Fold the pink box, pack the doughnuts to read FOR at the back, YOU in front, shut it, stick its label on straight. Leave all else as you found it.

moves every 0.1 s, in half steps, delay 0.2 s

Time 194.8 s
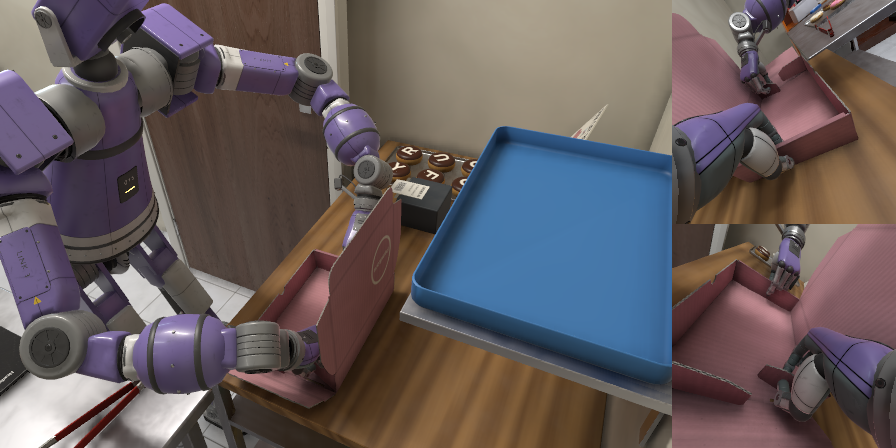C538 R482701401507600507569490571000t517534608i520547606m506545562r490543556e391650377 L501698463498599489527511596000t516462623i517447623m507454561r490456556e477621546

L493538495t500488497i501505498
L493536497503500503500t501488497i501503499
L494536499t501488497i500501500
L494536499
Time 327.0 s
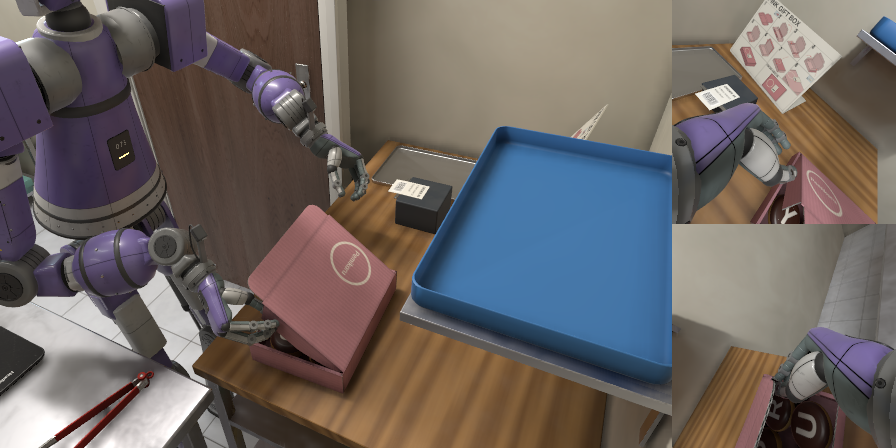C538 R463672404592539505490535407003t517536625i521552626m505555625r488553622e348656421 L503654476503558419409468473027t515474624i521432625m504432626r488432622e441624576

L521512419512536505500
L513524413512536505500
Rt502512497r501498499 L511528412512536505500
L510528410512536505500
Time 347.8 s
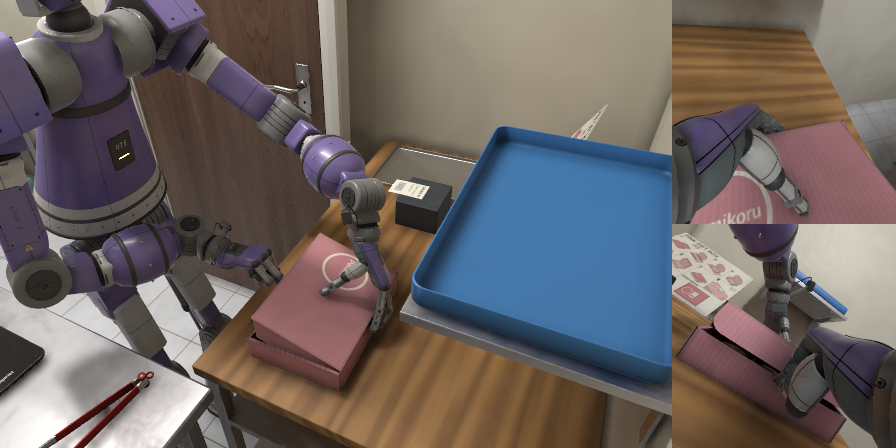C538 R462690444557577472569437465000t521544580i518546624m506544574r490540566e358656419 L498688425442574465420457541096t516513623i521394624m504394626r488392621e464631514

R531490485504502507500i498508502 L494504500499500498500
R522490490504500507500i499503501m500502503 L490508501496500493500
R512488492501498504500i500499500m500503504 L486512502495500489500t497499500
R505490496499498498500m500504505 L485516504494500487500t494498500m500506500r501509503
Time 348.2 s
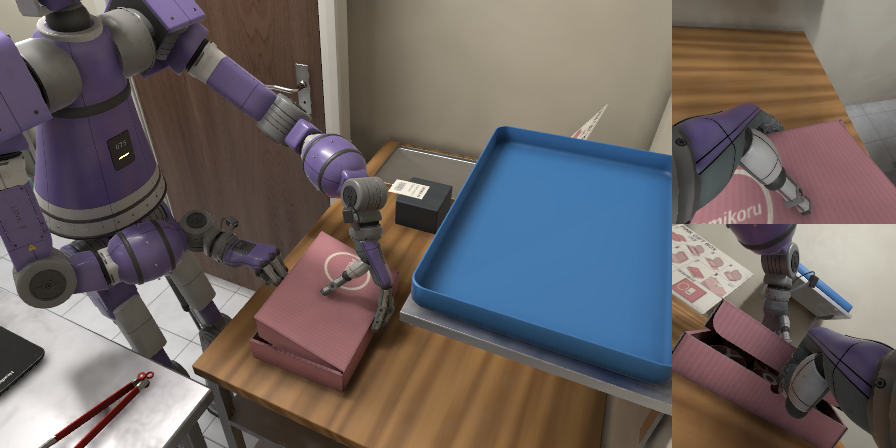C538 R466688442553580474571440463000t521544580i517550625m506541570r490540566e361656419 L498687425443574464419458541096t519514623i521394624m504392625r487391621e463631514

R502494499496500495500i500498499m500505506 L482518503494500485500t491496501
R499496502496500493500 L483522505494500485500t488493502r501509502
R497494503496500493500m499505506 L483524505496500485500t486490503
R489492505495498491500m499505506 L485524504495500483500t484489503
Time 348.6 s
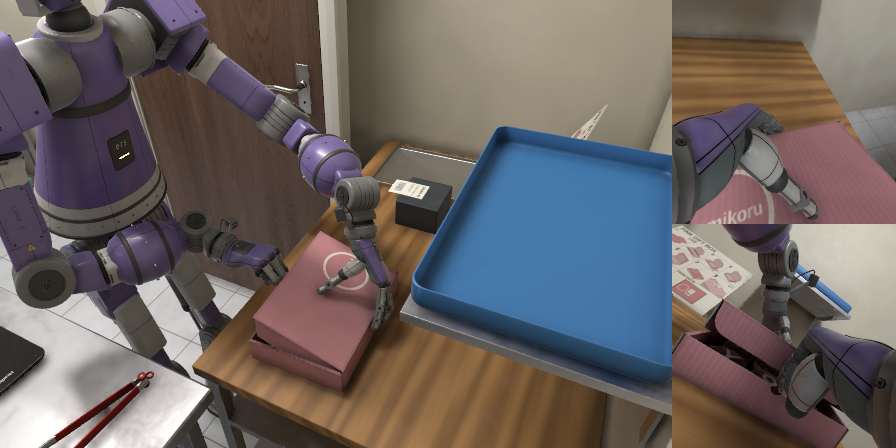C538 R465689442556578472569438464000t521544580i517548624m507541571r490540566e360656419 L498687425448576460417466543096t524519621i521394624m504395625r487394622e462633518

R478492510493500489500i499503501m499505506 L485524504495500483500t483488503m500502501r501506501
R464488518493500491500i499504502m500501500 L489520505494498485500t488490502
R454476523495500491500i499504501m500498498 L491518505495500489500m500501501r499505501
R452462522i500498500e473496491 L495512504496500493500r499503501
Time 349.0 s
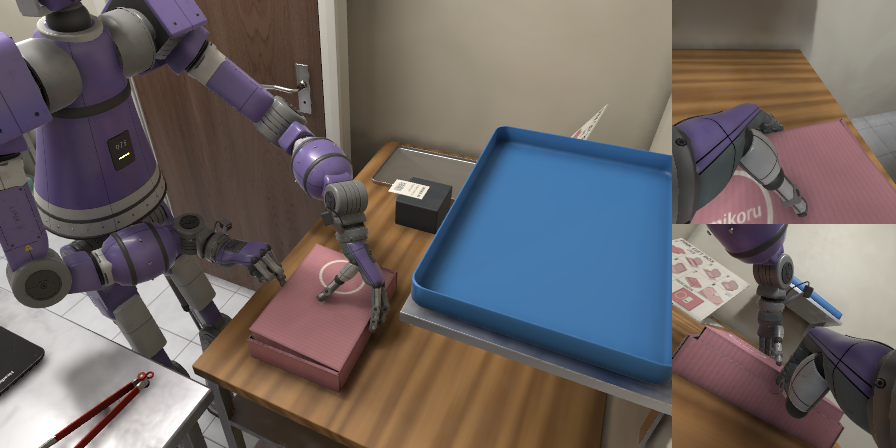C538 R460687445561573469565431467000t521544580i517550625m506546577r490540566e356656420 L496691426456580458413476544096t510510623i521394624m504396626r489396622e459636522

R456458520e488494478 L498510501t498497500
R475472513m500499499e501494481 L498510501t499498501m500499500r499502501
R491490505i500499500 Lt500498500m500498499r499501501
Lt500497501r499501500
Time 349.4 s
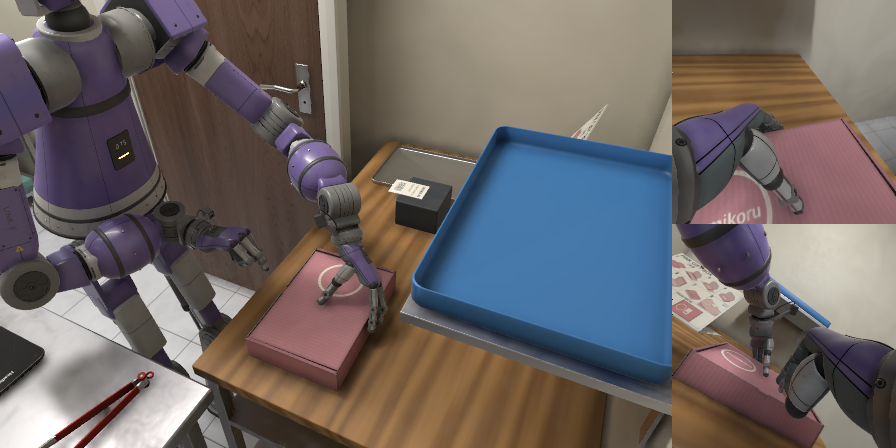C538 R451679449563571469563429468000t521544580i517548625m506544575r490540566e353655417 L496692426459580457413479544096t510510623i521394624m504396626r488396622e458637523

Lt498498501r499500500
R501500498500498500500 L498504501t501498501i500506502m500502500r499499500
R515498479499488504500 L499498498t503494501i500513501m500508500r500498499
R530494459498476509500 L501486498t503489501i500516501m500513500
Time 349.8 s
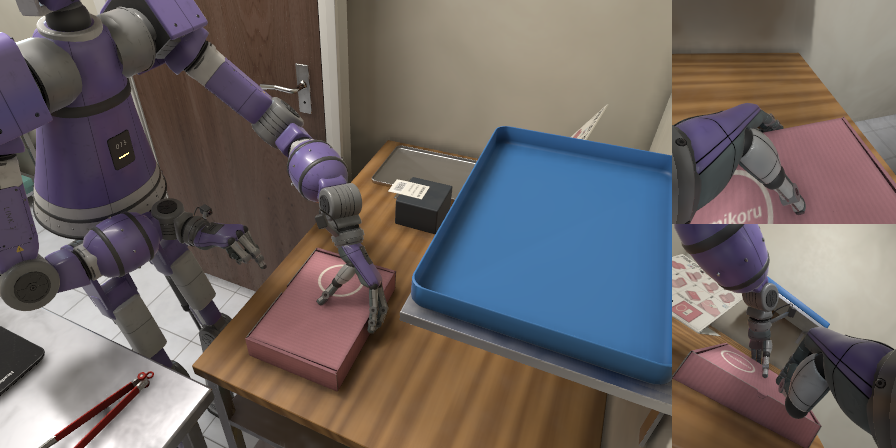C538 R452679449564571470564430469000t521544580i517548625m506543574r490540566e353655417 L496692426458580457413478544096t512510624i521398625m504396625r487395622e458637523

R539488446499468513500 L505478495t502487500i500500501m500500501
R540488448501466512500 L507472496t501489500m500495500r500499500
R540488448501466512500e521450411 L508474498t501489500
R539490448499464513500e526442412 L508474498t500487500i500498499
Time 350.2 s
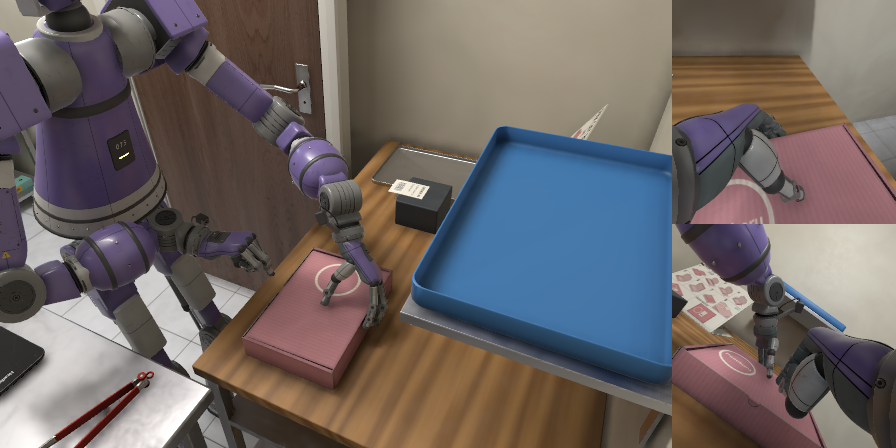C538 R458678440563575481573434482000t521544580i517548625m506543574r490540566e354649402 L496689425459580457413479544082t515496624i521400626m504399626r488393621e459636523

R540490448499466513500e526440420 L505474496t500488500i500497499
R539490446499466513500e528436428 L503472497t500488500
R540490448499466513500 L504468499t500495500i499500500m500503501r500501500
R541490445499466513500 L504460499t501479495i499513502m500511500r500503501
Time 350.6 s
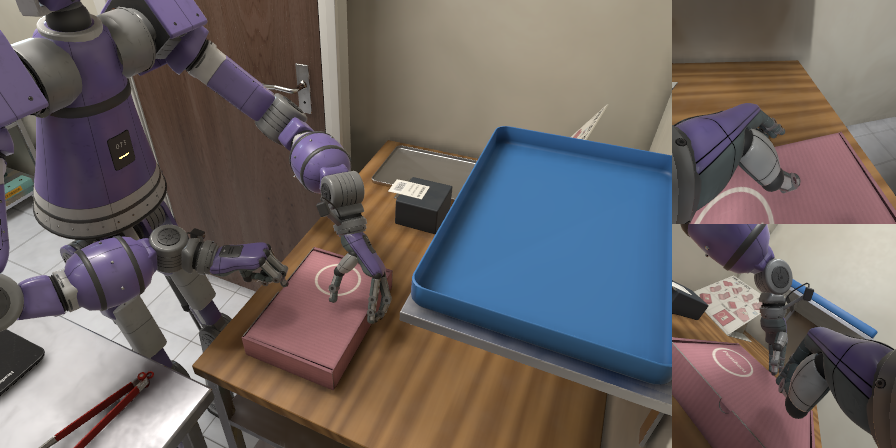C538 R467676430559581496581441501000t521544580i517548625m506543574r490540566e360637386 L497683425459580457413479544069t515482624i521399626m504397625r488393622e461634524

R540492448502466514500 L504460499t500496500i500501500m500504500r500504500e515484508
R540490448502466514500 L503460503499500498500i501502499m500506500r500509500
R540488450501466512500 L507472540499498488500i501498497m500509500r500511500
R540488450499468513500 L509486585499494473500m500512500r500511500
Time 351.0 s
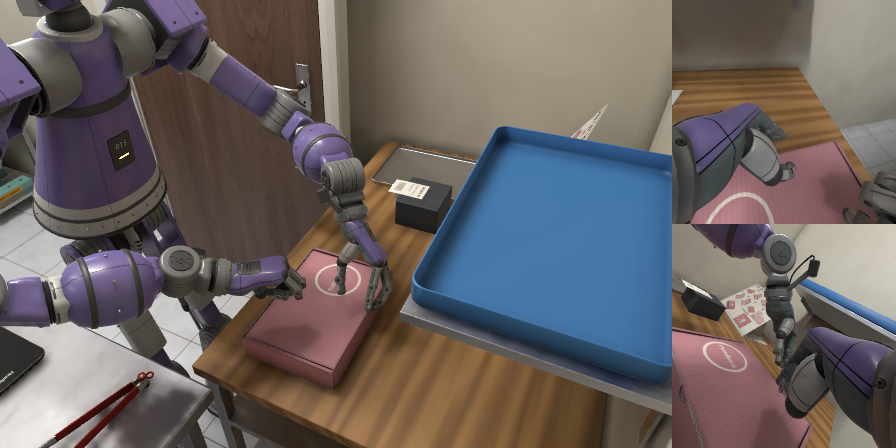C538 R475674419550586509583449522000t521544580i517548625m506543574r490540566e369622374 L498675425460580456412480544052t515473624i521408628m504404625r488399622e463631525

R542490449499468513500 L510496611501492465500i500501498m500512500r500511500
R540488450499468513500 L511496615500492463500i500506499m500512500r500511500
R528492465500478508500 L512498611500494463500i500511500m500512500r500511500
R511496487 L513498608501494465500i500511500m500511500r500512500
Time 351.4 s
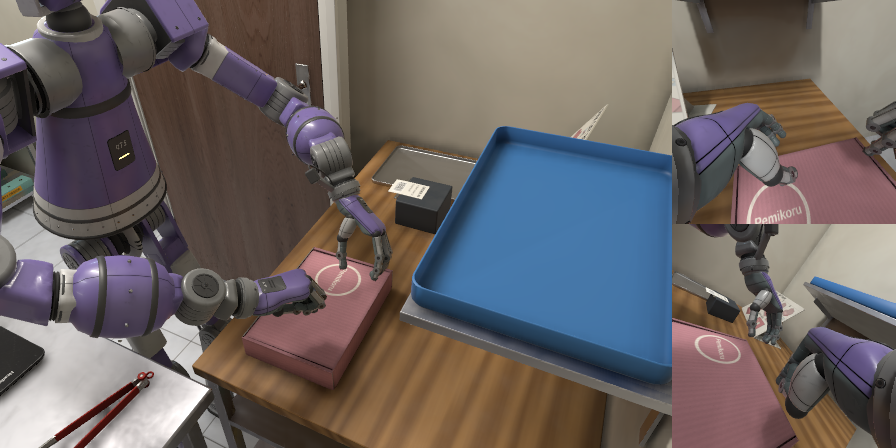C538 R483672409540590520580456541000t521544580i517548625m506543574r490540566e383604370 L501673445481587455408501539045t515476624i521410626m504420626r488414622e459631546

R498502501501498502500 L511498609501492465500i500511500m500506500r500512500
L510498613500492463500i500512500m500503500r500505500
L510500611500494463500t501488497i500506499m500504499r500505500
L513500608500494463500t500501500i500502500m500501500
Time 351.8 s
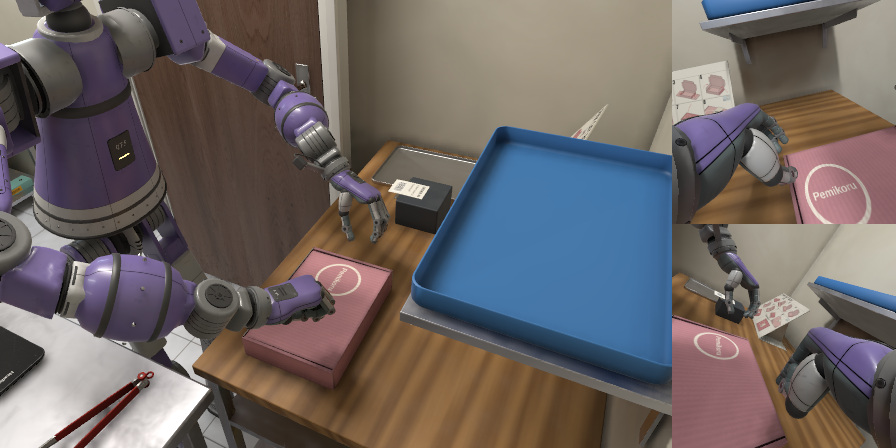C538 R484672407537590521579457544000t521544580i517548625m506543574r490540566e386601370 L505672468507589454410525534033t515475624i521426626m504430626r488427622e448627567

L513500608498492463500t500503500i500502500
L513502608498492463500t499506501e402514542
L514502610500490463500e388530523
L514504612500490463500
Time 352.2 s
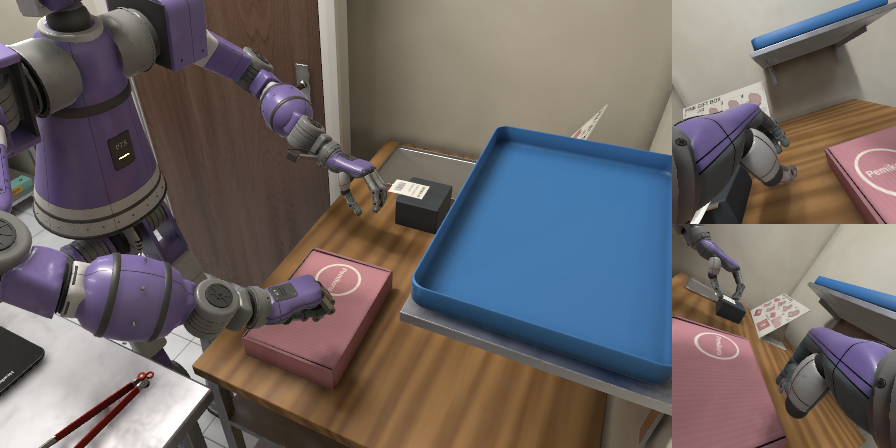C538 R484672407537590521579457544000t521544580i517548625m506543574r490540566e386601370 L509671493535582455420552530030t515475624i521430625m504431625r488430622e431626580

L515506616500490463500
L515506614500490463500
L513506617500490463500
L512510613500490463500
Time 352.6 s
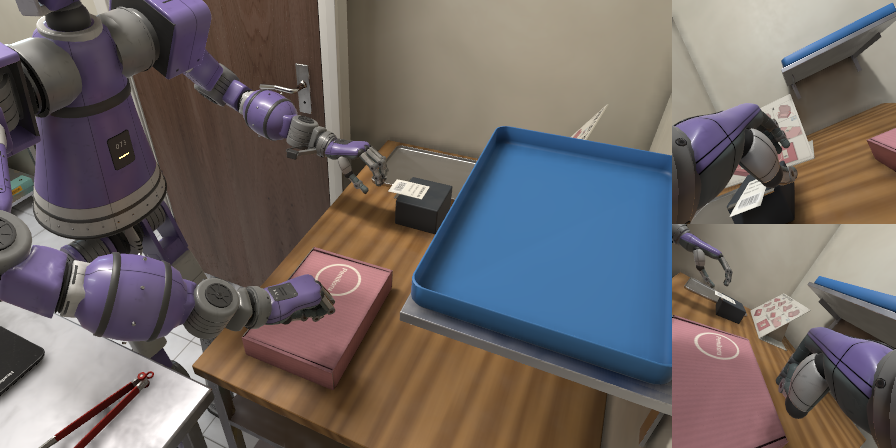C538 R484672407537590521579457544000t521544580i517548625m506543574r490540566e386601371 L513670514556571457433569526030t515475624i521430625m504431626r488430622e406638575

L510530595500490463500
L507548562499492465500
L502542531497494476500
hold
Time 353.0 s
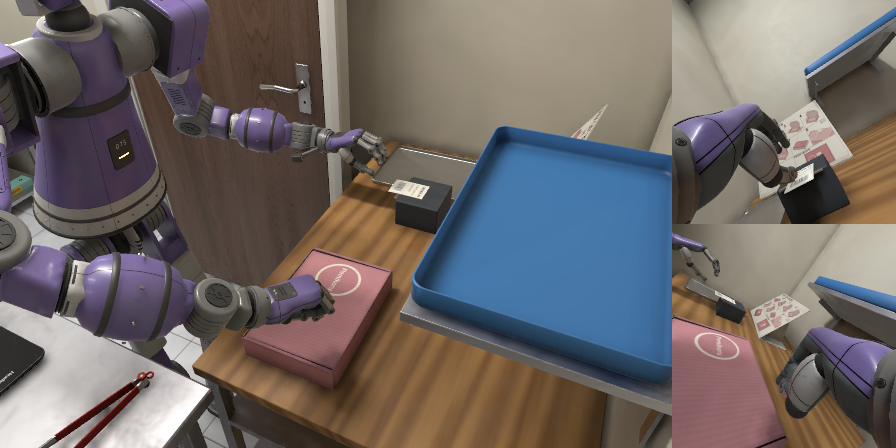C538 R484672407537590521579457544000t521544580i517548625m506543574r490540566e386601371 L515675533575553461452585523030t515475624i521430625m504431626r488430622e399650556

L500502500
L500500500
L502502499
L511512495
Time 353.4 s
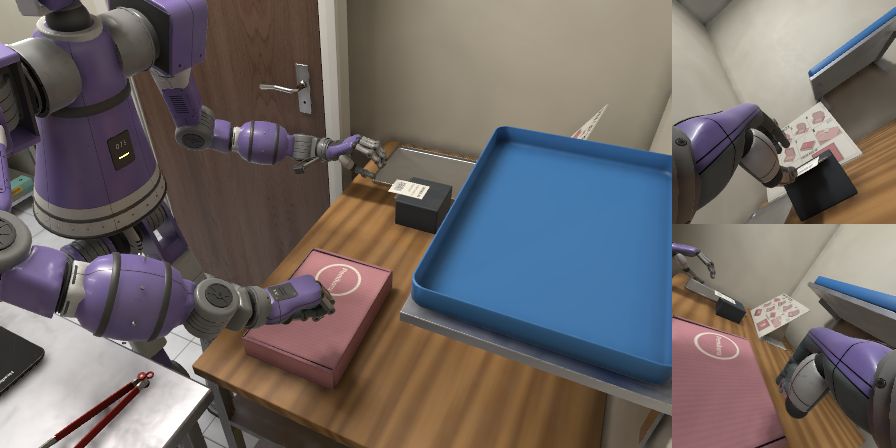C538 R484672407537590521579457544000t521544580i517548625m506543574r490540566e386601371 L515677534578550461455587522030t515475624i521430625m504431626r488430622e400652553

L522526490
L527534486502500499500
L529534486
L529526486
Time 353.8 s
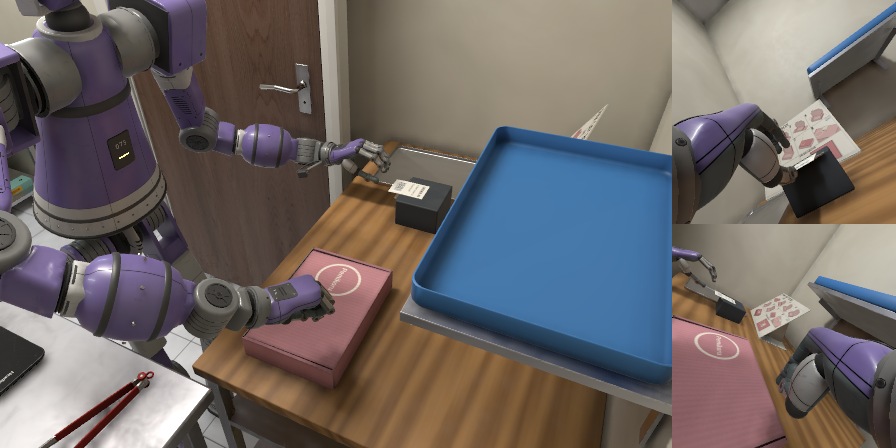C538 R484672407537590521579457544000t521544580i517548625m506543574r490540566e386601371 L519681532578550461455587522030t515475624i521430625m504431626r488430622e405653550

L529516486501500502500
L529508486
L529504486
L518502491
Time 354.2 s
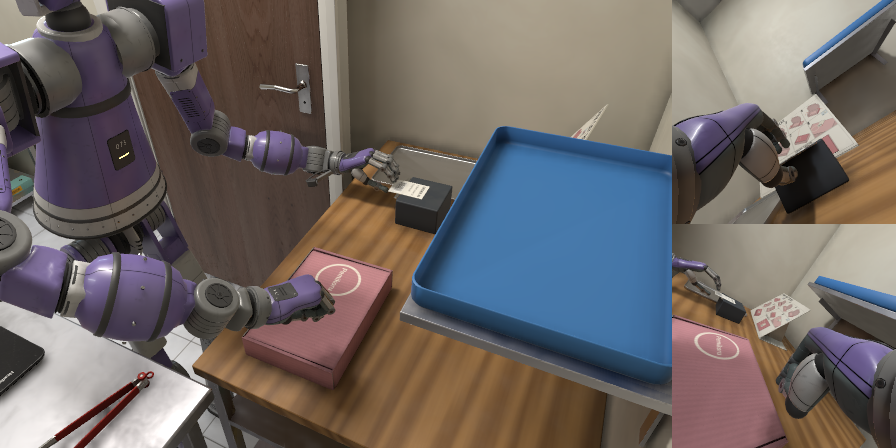C538 R484672407537590521579457544000t521544580i517548625m506543574r490540566e386601371 L525685529577550462455586523030t515475624i521430625m504431626r488430622e412654547

L507500496
hold
hold
Lt500498500i500502500m500503500r500503500
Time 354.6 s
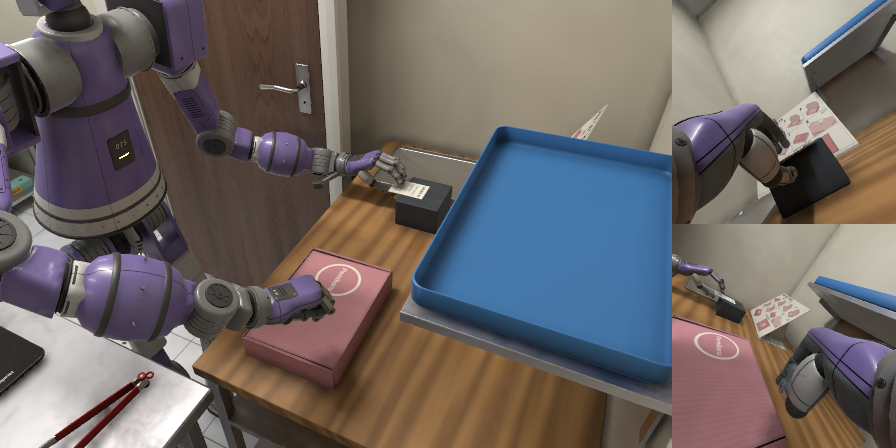C538 R484672407537590521579457544000t521544580i517548625m506543574r490540566e386601371 L528685528577551462455586523030t515475624i521430625m504431626r488430622e415654546

Lt500495500i500505500m500505500r500506500
Li500505500m500506500r500506500
Lt500496500i500505500m500506500r500506500
Lt500496500i500505500m500506500r500506500
Li500505500m500506500r500506500
